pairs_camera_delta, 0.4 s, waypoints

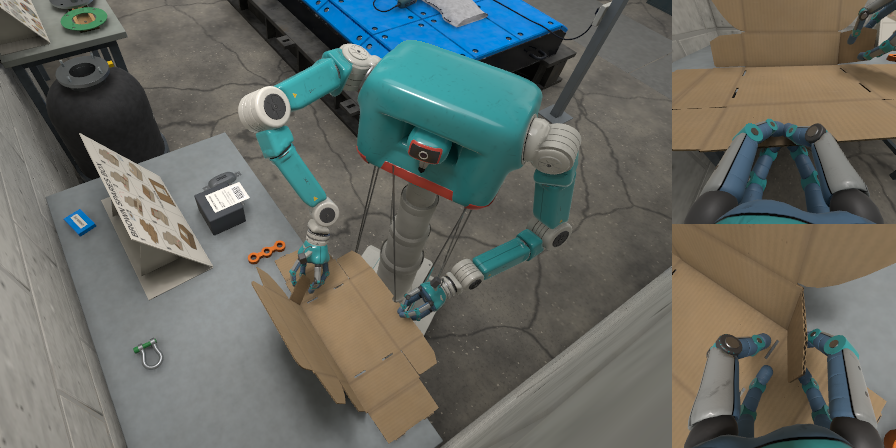R -78 164 1180, -22 93 30, -42 -36 83, 42, tips 0 -28 123, 29 0 123, 0 28 123, -28 0 123. L 183 245 1193, -87 48 -10, -45 -86 -24, 0, tips 0 5 122, 7 0 122, 0 -8 122, -8 0 123. Base. Camera 1953, 5 -59 -80

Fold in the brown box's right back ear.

R: position x=+39 y=+45 z=-18 rotation rx=+5.7 ry=+10.4 rz=+15.6 grip=+1 thumb thumb_x=+0 thumb_y=-1 thumb_z=-1 index index_x=-3 index_y=+0 index_z=+0 middle middle_x=+0 middle_y=+0 middle_z=+0 ring ring_x=+0 ring_y=+0 ring_z=+0 | L: position x=+0 y=+2 z=+2 rotation rx=+0.7 ry=+0.5 rz=-0.3 grip=-1 thumb thumb_x=+1 thumb_y=-24 thumb_z=-19 index index_x=-39 index_y=+0 index_z=-47 middle middle_x=+2 middle_y=+37 middle_z=-38 ring ring_x=+37 ring_y=+1 ring_z=-36 | base forward=+0 left=+0 turn_left=+0.0
